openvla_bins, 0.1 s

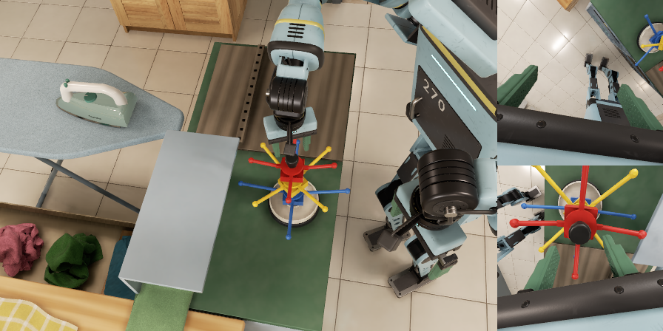R 103 -41 1197, 10 49 86, -98 22 -1, 60. L 278 125 828, 10 49 87, -37 -79 49, 110. Base. Camera 1323, -10 -49 -87

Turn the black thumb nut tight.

126 111 134 128 127 127 139 128 128 128 128 128 128 255 128 128 128
